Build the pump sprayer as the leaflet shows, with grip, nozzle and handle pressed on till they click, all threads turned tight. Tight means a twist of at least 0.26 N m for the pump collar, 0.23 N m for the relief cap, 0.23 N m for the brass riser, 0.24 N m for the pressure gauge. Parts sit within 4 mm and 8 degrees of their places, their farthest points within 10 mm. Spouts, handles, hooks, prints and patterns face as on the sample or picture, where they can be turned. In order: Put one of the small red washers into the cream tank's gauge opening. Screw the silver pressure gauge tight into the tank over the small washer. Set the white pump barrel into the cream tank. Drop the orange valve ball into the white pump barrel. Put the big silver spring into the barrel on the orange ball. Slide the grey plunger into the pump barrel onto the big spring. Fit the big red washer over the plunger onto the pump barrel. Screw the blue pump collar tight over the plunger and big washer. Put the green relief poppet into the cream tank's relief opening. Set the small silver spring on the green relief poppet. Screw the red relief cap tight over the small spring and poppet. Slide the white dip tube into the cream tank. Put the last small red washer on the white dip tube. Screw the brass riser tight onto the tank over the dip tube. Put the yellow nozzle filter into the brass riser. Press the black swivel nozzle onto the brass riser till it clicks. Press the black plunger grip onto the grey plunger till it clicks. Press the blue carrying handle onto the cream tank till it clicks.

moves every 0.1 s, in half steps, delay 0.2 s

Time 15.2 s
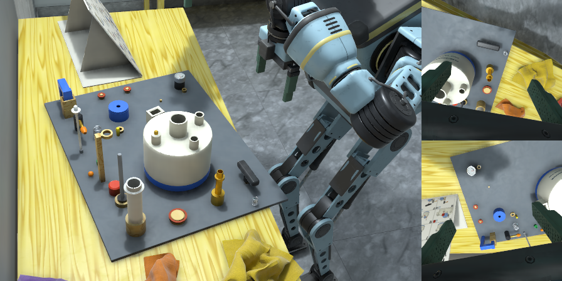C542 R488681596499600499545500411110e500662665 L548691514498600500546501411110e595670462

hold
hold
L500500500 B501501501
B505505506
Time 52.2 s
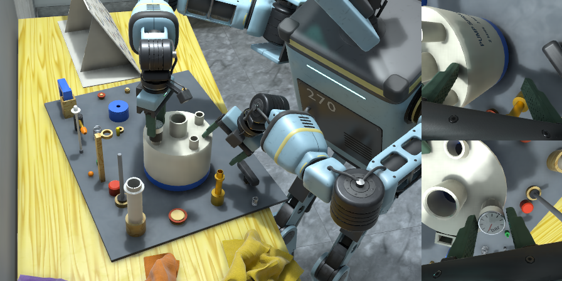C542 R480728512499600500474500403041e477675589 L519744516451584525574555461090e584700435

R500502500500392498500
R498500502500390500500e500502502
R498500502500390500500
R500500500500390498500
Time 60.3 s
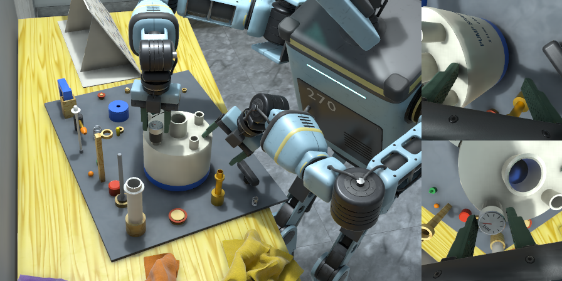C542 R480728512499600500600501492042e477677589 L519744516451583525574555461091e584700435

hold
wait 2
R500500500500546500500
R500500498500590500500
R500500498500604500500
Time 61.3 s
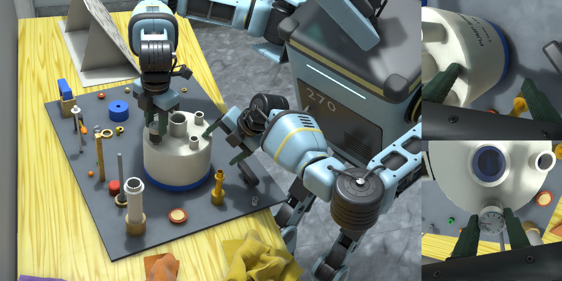C542 R480728511500600501568501427034e477676589 L519744516451583525574555461090e584700435

R498500498500606502500
R500502500500606502500
R500500500500604502500e500494500
R500502500500604502500
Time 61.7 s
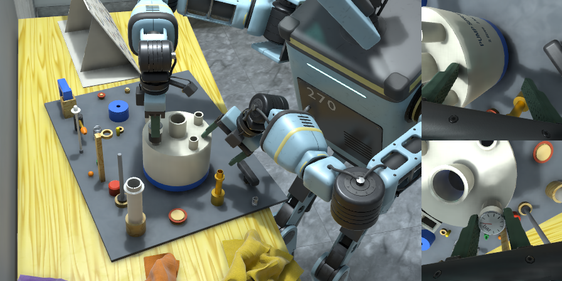C542 R480728511500600500496500400034e477675588 L518744515451583525574555461091e584699435

R500500500502602502500e500488498
R500500502502584502500
R500500502500564502500
R498502502500554500500
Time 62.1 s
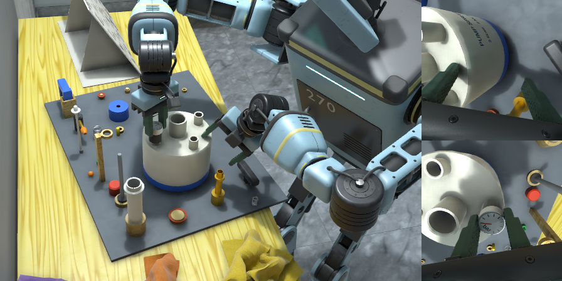C542 R480728511499600500426500433034e477674588 L518744515451583525574555461091e584700435

R498502500502554500500
R500500500502554502500
R500500500500552502500
R500500500500552502500e500492498
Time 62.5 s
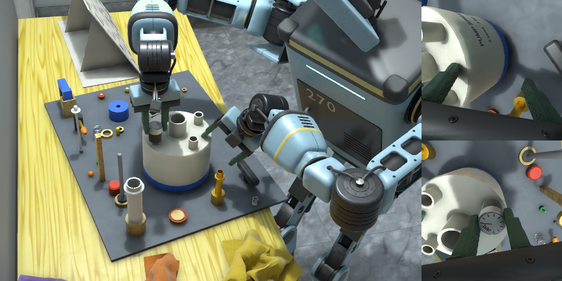C542 R479728511500600500404500472034e477673589 L518744515451583525574555461091e584700435

R498502500500552502500
R498502500500552502500
R498502500500554502500 L502510500498500496500
R500500500500554502500
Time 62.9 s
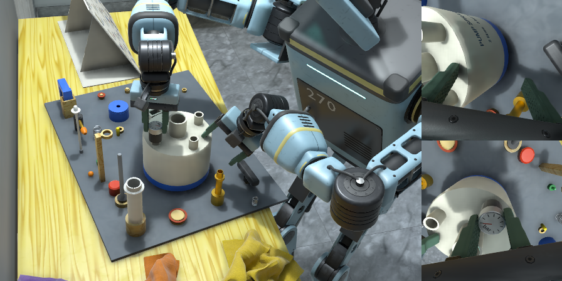C542 R480728511499600500401499512034e477672589 L518744515451584525574555461091e584700435

R500500500502552502500e500494498
R500500500502552502500
R498500502502552502500
R498502502502552502500e500494498
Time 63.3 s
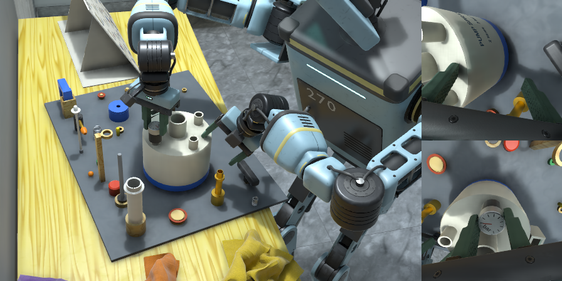C542 R480728511500600500413500550034e477672589 L518744515451583525574555461091e584700435

R498502502502554502500
R500500502502554502500
R500500502502552502500
R500500500502552502500e502490496 Le496500504
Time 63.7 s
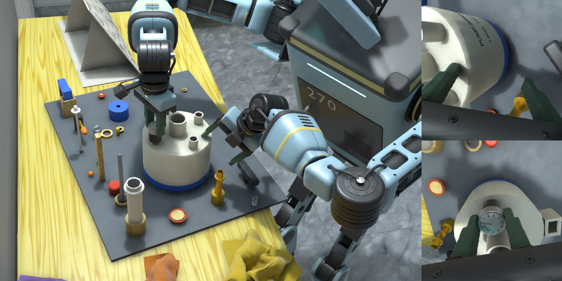C542 R479728511500600500440500580034e478671589 L518744515451584525574555461091e584699435

R500502500502552502500
R500500502502554502500
R500500502502552502500
R500502502502552500500
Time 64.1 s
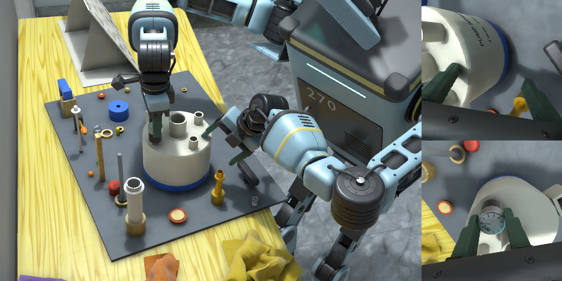C542 R479728511500600500477500597034e478670589 L518744515451583525574555461091e584699435

R500502500502552500500
R500500500500498500500 L500500500500500500500
hold
hold
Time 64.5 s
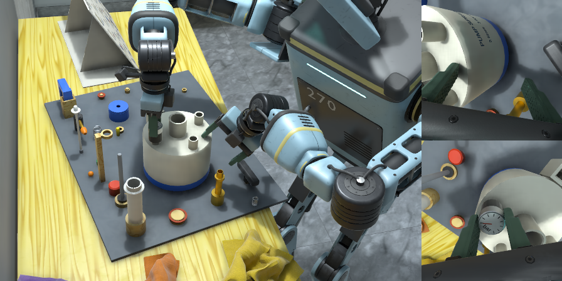C542 R479729512499600500515500599034e478670589 L518744515451583525574555461090e584699435

hold
hold
R500500500500506500500 L502506500498500498500
R500500500500512500500 L504512498496500496500
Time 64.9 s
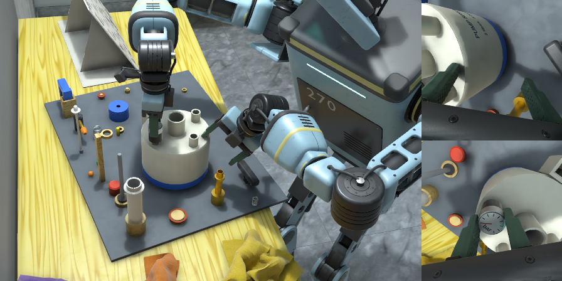C542 R479729512499600500505500600034e478671589 L518744515451583525574555461090e584699435

hold
L502514500
hold
hold
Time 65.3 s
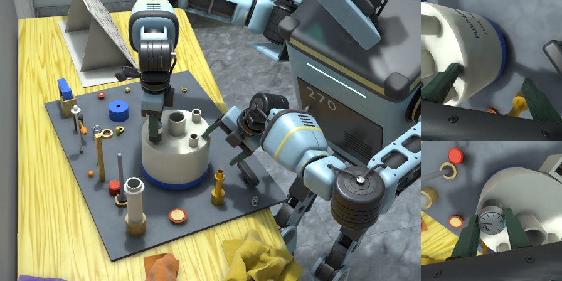C542 R479729512499600500508500600034e478671589 L519744515451584524574555461091e584699435

R500500500500500500500
hold
L502512500
hold
R500500498500500500510 L504506498
R500500498500500500509 L508490497
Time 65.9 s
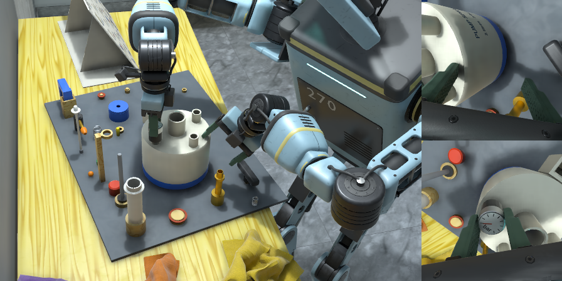C542 R479729512499600500508500600034e478671590 L519744515451583525574555461091e584700435

R498496500 L517468490
R500486498500504500500 L531444475
R500478498500506500500 L546442458e538462458
R500472498 L560456442e560470442
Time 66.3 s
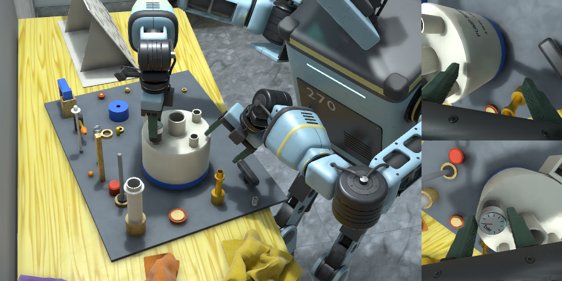C542 R479728512499600500509500600043e478671590 L521740514452584524575554461090e585697434

R497468488500496500500 L569472431e577482435
R492466461500482500500 L572482427e587492436
R485466430500468500510 L572486423e599494440
R481482408500458500500 L572486423502500498500e606494446
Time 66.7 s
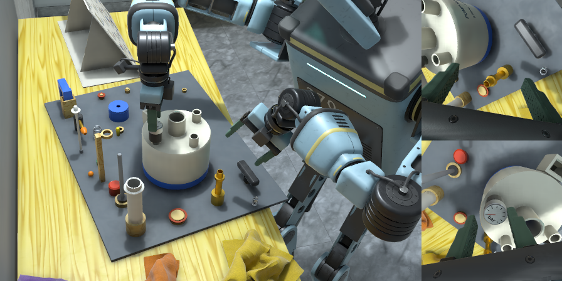C542 R479721510499600500508500600043e478668588 L535731500452585524575553460090e597691422

R480496397500454500500 L572486423e613492455
R478508395500452502500 L572486425e620494462
R476512395498452502500 L570484427e625492473
R478524399500454502500 L570486427
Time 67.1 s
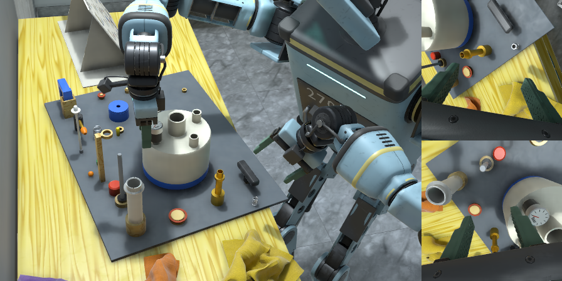C542 R475718489500600500476500597053e479666570 L551727483452585524575553461090e621690410

R481532414500460502500 L563488434
R488540444500474502500 L549492451
R493534473498488502500 L529494469
R495520493 L511498487
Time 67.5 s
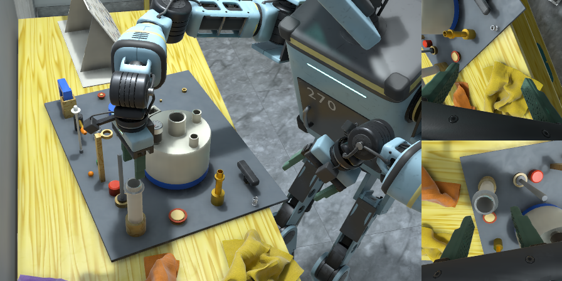C542 R471723469500600500447500585053e484670547 L566724468452585524575553461090e648689406

hold
R498500500500500500500
R500500498 L500500500
hold
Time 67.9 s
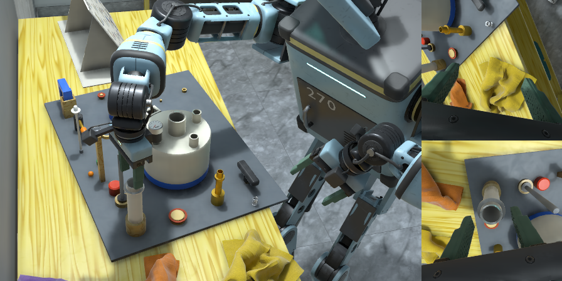C542 R470727467499600499444500583053e485673544 L568724465453585524575553460090e656689407

hold
R504514502
R508528505
R506532505
